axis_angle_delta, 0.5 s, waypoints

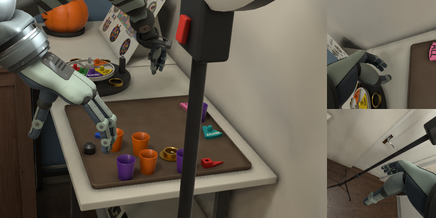R 426 -366 357, 0 0 -100, 100 0 0, 81, tips 13 -10 103, 18 89 104, 3 90 105, -11 90 102. L 456 535 97, -2 1 -100, -31 -95 0, 20, tips 13 -23 105, 20 -56 106, 5 -55 105, -8 -34 56. Base. Camera 583 -974 707, -6 90 -44, 99 9 6

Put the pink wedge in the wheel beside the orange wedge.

right position: 0.0 0.0 0.0
left position: 9.8 -6.1 -1.8; rotation: -0.04 -0.05 -1.00 18.1; gripper: 2.0; thumb: 0.0 0.0 0.0; index: 0.0 0.0 0.0; middle: 0.0 -0.1 0.1; ring: 0.0 0.0 -0.1
base: 0.0 0.0 0.0
